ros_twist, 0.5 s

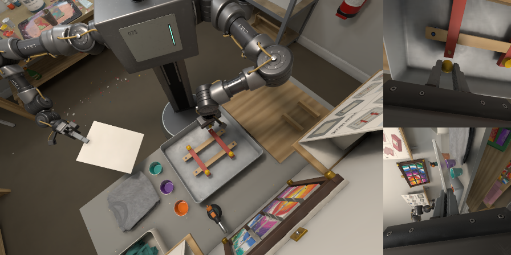R 384 -450 199, 63 71 -31, -14 -29 -95, 3. L 421 143 89, 0 0 -100, 34 -94 0, 23. Base. Camera 757 89 915, -39 -4 -92, 22 97 -14

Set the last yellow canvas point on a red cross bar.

right_twist: {linear: {x: 0.000, y: 0.000, z: 0.000}, angular: {x: 0.00, y: 0.00, z: 0.00}}
right_gripper: {position: 0.000}
left_twist: {linear: {x: 0.018, y: 0.004, z: -0.011}, angular: {x: 0.00, y: 0.00, z: 0.00}}
left_gripper: {position: 0.000}
cmd_vel: {linear: {x: 0.000, y: 0.000}, angular: {z: 0.000}}
